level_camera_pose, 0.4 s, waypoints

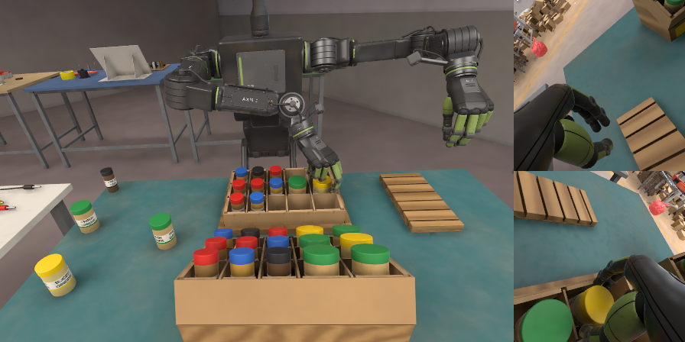R 150 442 657, -2 100 -1, 67 0 -74, 55, tips 15 11 124, 24 81 125, 7 81 126, -10 42 57, -22 41 52. L 438 313 617, -1 100 1, 5 0 100, 15, tips 15 -32 124, 24 -62 126, 7 -62 125, -10 -41 66, -21 -39 59. Base. Camera 1317, -4 51 86, 100 7 0
R538611414498600499567500426055t500500500i500500500m500500500r500500500l500500500 L610578404499600501505500600015t500500500i500500500m500500500r500500500l500500500 B500500500

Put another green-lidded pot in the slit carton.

R537602414499600499567500426054t500501500m500501500r500498509l501498506 L610578404499600500505500600015i500499500m501500499r500500499l501500500
